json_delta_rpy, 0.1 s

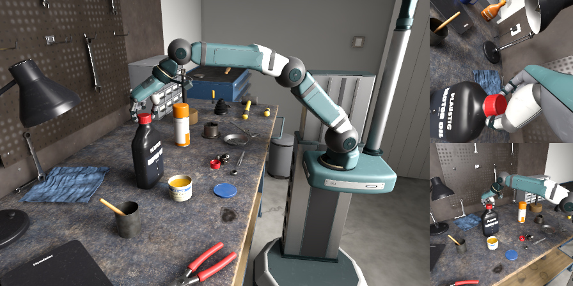R 257 -683 1100, -24 -22 -94, 64 -77 2, 24, tips 14 18 124, 15 70 125, 6 44 66. Camera 1080 -351 1400, -90 -11 -42, -12 99 0

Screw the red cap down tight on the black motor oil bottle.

{"arm": {"position": {"x": -0.1, "y": -0.4, "z": 0.0}, "rotation": {"roll": 2.6, "pitch": -4.0, "yaw": -6.4}, "grip": 0.10}}
